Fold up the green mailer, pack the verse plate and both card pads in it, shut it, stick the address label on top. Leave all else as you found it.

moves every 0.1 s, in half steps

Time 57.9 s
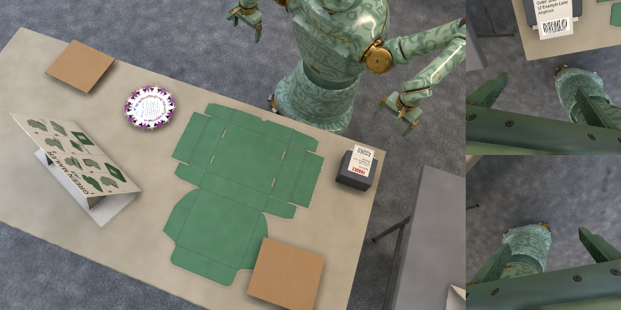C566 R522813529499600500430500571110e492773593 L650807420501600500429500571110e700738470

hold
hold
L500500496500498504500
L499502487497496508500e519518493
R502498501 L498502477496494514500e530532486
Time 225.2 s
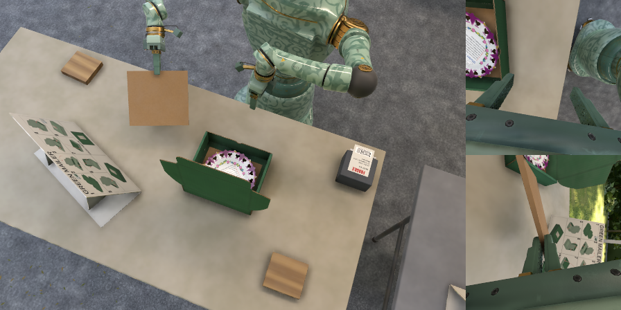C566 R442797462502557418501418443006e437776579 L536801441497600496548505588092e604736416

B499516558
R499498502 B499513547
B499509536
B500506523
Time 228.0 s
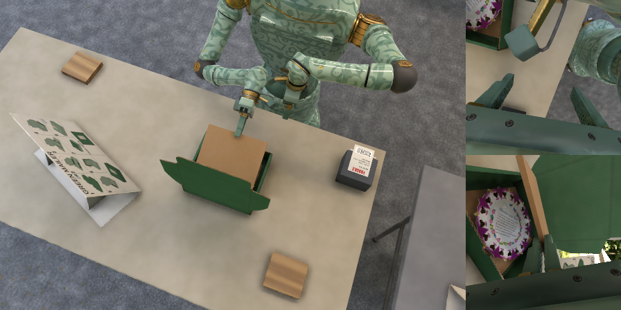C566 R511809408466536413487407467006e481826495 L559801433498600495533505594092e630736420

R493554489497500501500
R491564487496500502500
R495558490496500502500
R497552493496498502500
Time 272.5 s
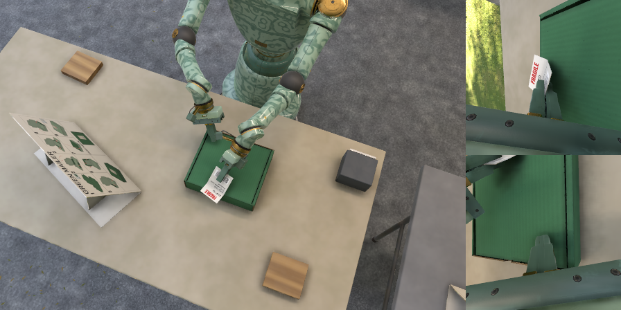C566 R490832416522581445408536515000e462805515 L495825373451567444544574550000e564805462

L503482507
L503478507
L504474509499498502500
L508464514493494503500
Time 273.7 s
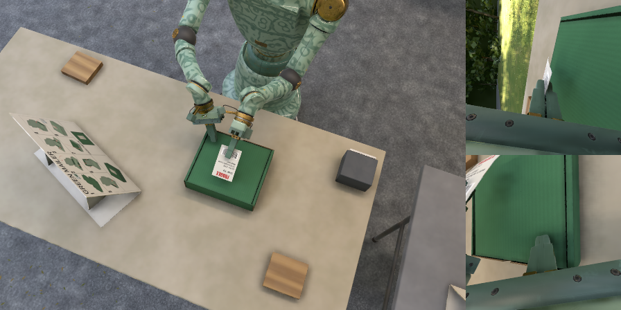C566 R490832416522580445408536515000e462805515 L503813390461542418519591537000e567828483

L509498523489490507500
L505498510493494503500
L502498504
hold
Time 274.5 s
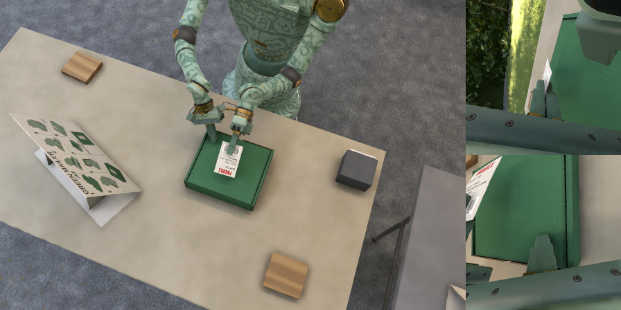C566 R490832416522580445408536515000e462805515 L504815394465534413513594532000e568831487

L498552496
R500506500 L501544503
R500508500 L503538507
L505536508
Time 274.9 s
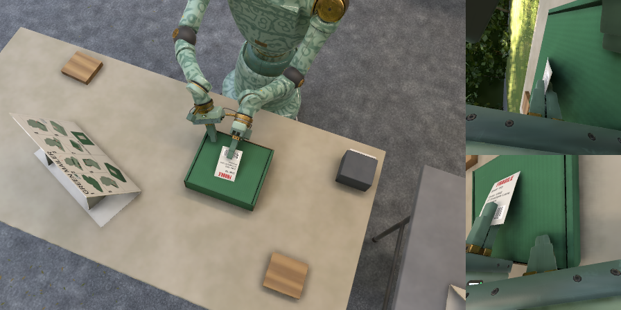C566 R490833416522580445408536515000e462805515 L504824395465534413513594532000e571834489

L505532508
R500510500 L503528507500500500510
L502522504506500499509
R500510500 L502518501509500496510
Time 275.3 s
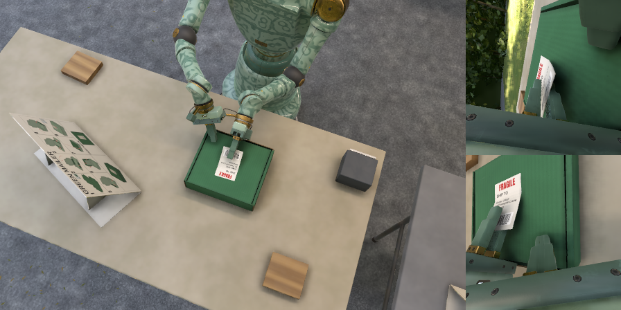C566 R490833416522580444408536515000e462805515 L505828396465538414514593535008e572835490

L500510500508500495500
L500502500507500497500
L500500500
hold
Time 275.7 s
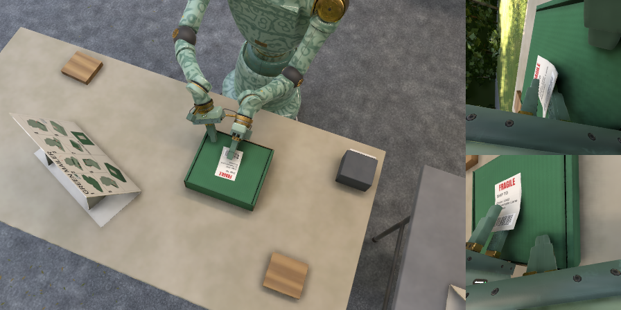C566 R490833416522580444408536515000e462805515 L505828396466542416515591539015e570834489

L500500500500500500500
hold
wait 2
L506498513507500497500
L511496528513500494500
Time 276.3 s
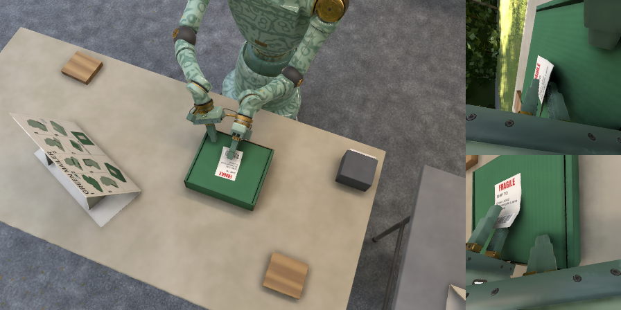C566 R490833416522580445408536515000e462805515 L505828396466542416516591539015e570834490

L514496537516500494500
L518498540515500495500
L518498542513500494500e494506525
L517494544510500495500e501508517
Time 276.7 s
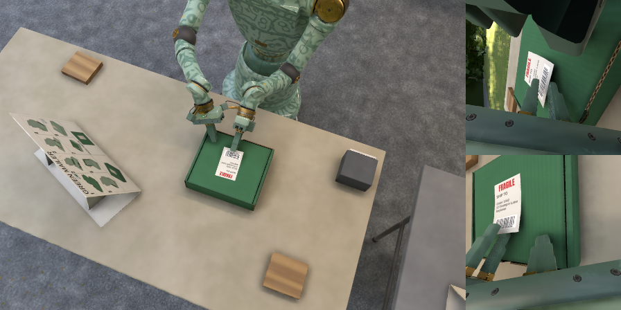C566 R490833416523580445408536515000e462805515 L508827405468553421520585549016e568835495

L511496531507500497500e503504507
hold
hold
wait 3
L499500497
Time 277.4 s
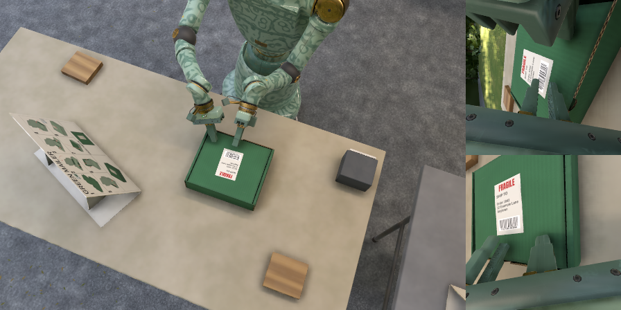C566 R490833416523580445408536515000e462805515 L510827409469556423521583552016e568836496

hold
hold
hold
L503482499504506498497
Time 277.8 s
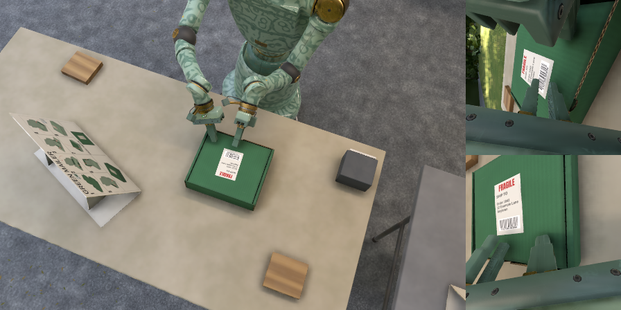C566 R490833416523580445408536515000e462805515 L510827409469556423521583552014e568836496

L503468492507514497500e495486471
L490470460509518496496e492470441
L473484426509520496494
L464496411509520496500
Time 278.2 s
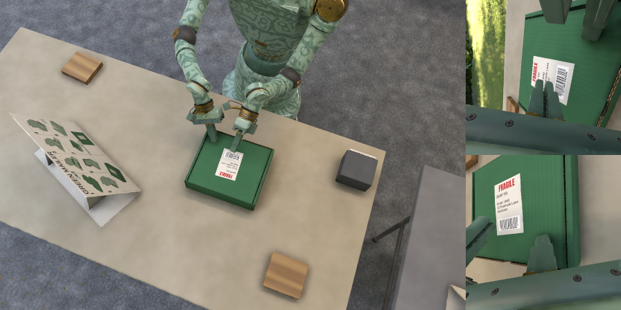C566 R490833416522580445408536515000e462805515 L507822401462561430529580553003e567830485

L463506408508520495495
L462514410508520495500
L466518415509520496500
R500510500 L479528444
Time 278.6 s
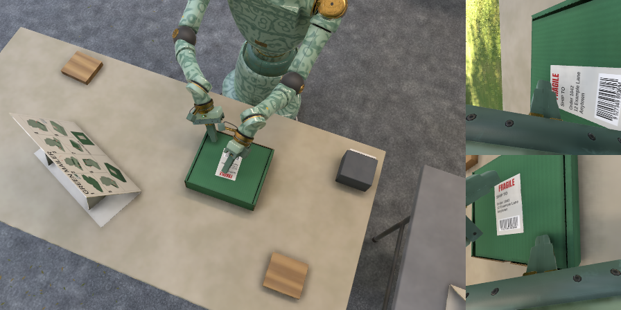C566 R490833416522580445408536515000e462805515 L499825380455567441541574553000e566815468

R500512500 L493538474
R500514500 L498538492
L499528497
hold
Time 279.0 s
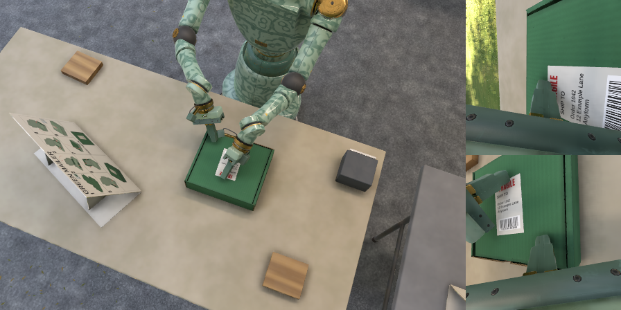C566 R490833416522580444408536515000e462805515 L499830378454566441541575552000e567813466

L500514500
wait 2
R500516500 L500510500
L502506501
L504506509
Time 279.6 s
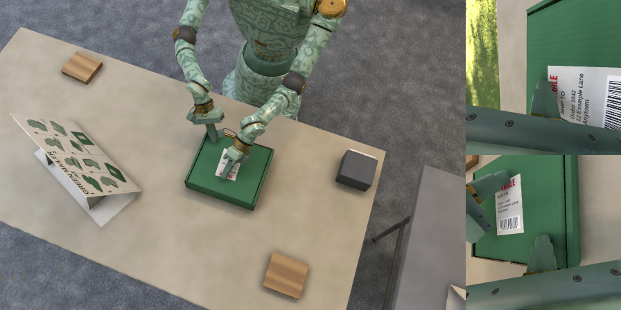C566 R490833416523580444408536515000e462805515 L499830378454566441541575552000e567813466

L507506519
L511508531
L513508539
L513508544
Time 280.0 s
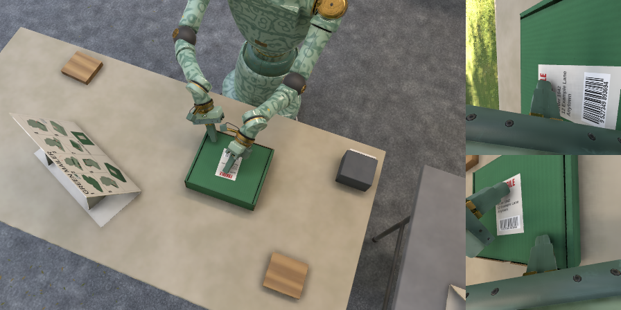C566 R490833416523580444408536515000e462805515 L501830385454566441541575552000e568819470

L513508544
L514508545
L514508545
L515508543e501528536
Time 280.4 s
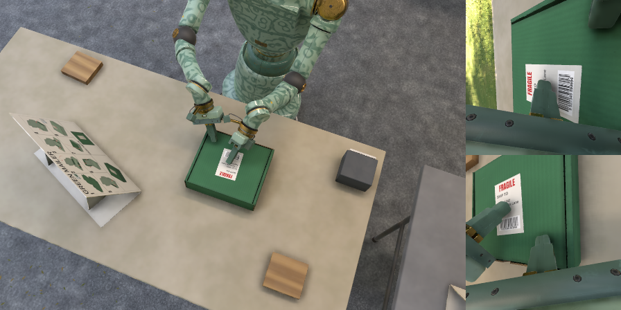C566 R490833416523580444408536515000e462805515 L504830394454566441541575552000e570825476

L514508542
L512508541
L510508532501500498500
L506508520
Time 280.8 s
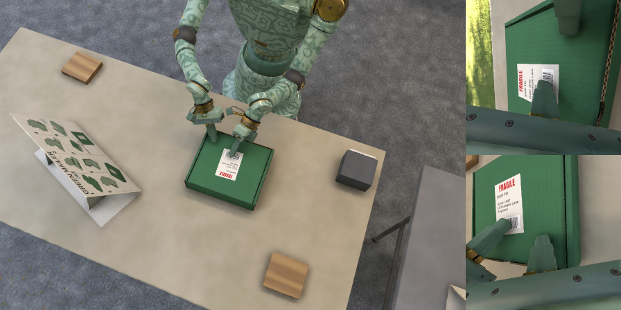C566 R490833416523580444408536515000e462805515 L506830401454566440541575552000e571830483

hold
hold
hold
R500510500 L501500506
R500500500 L502490508
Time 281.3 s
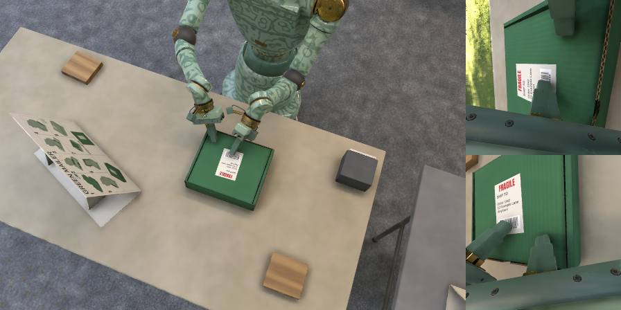C566 R490833416522580445408536515000e462805515 L506830402454566441541575552000e571831483

R499480502 L504470517
R497456505 L507448523
R484426511 L516430531
R470412521500500500519 L525420535500500500521
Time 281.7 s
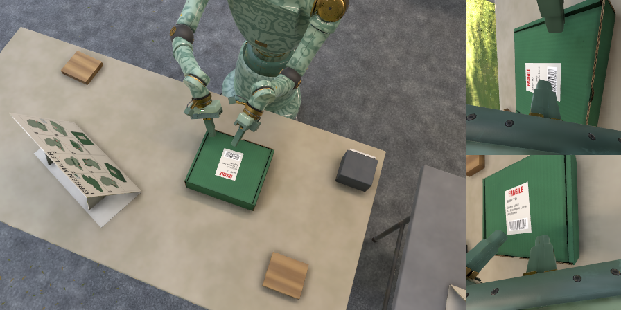C566 R489824417522580445408536515000e460802514 L508821406454566441541575553000e567830485

R465418549 L548430533e481492504
R468434572501500498527 L571444526501500498524e498498499
R475450581 L577458520e504500498
R481462575 L568466517e506500494
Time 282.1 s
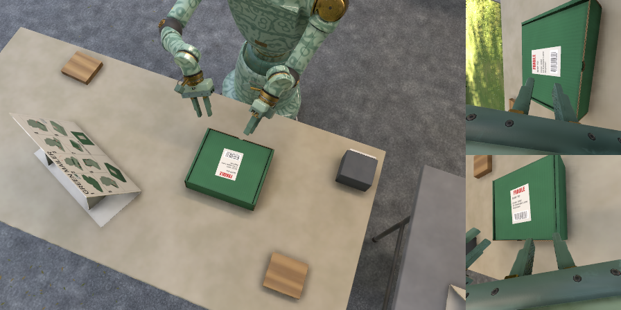C566 R481808432522580444408537516030e448800520 L523807413454567441541575552030e565829485

R486478555 L549478512e508500491
R493488533 L532484506e508500491
R498494518 L518492502e506498494
R500498507502498501500
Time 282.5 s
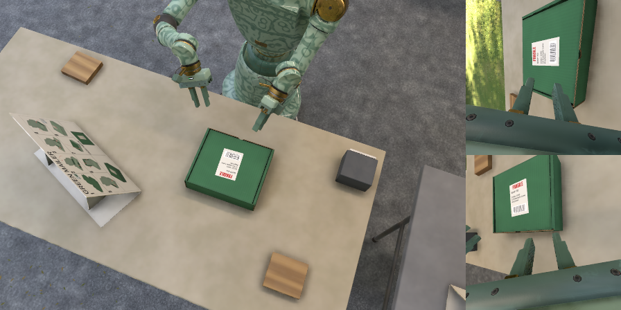C566 R480806438523580445408537516030e443799525 L528805414455567441541574553030e567829484

hold
hold
L499500502
hold
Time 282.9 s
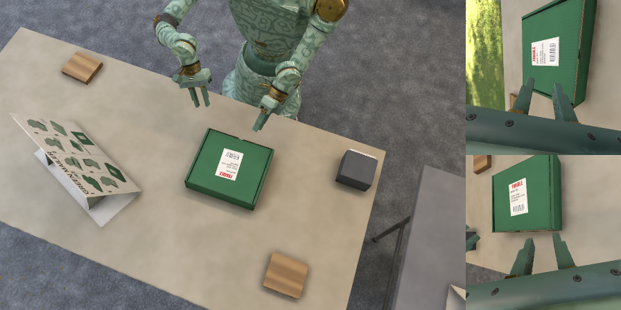C566 R480806438522581445408536515030e443799525 L528805414455567441541574553030e567829484

hold
hold
hold
hold
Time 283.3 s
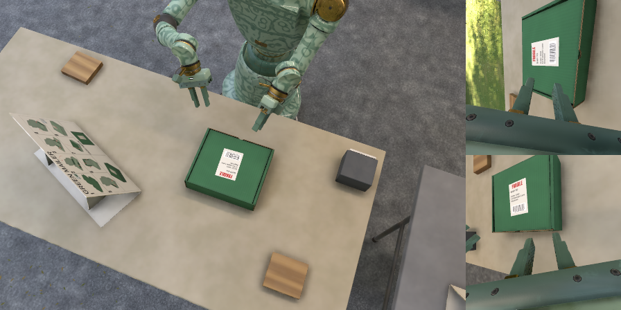C566 R480806438522581445408536515030e443799525 L528805414455567441541574553030e567829484

hold
hold
hold
hold
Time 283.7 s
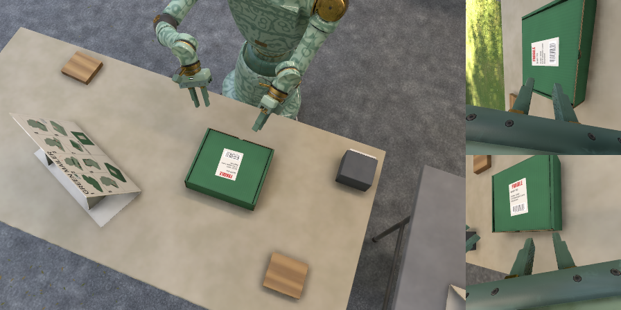C566 R480806438522581445408536515030e443799525 L528805414455567441541574553030e567829484

done
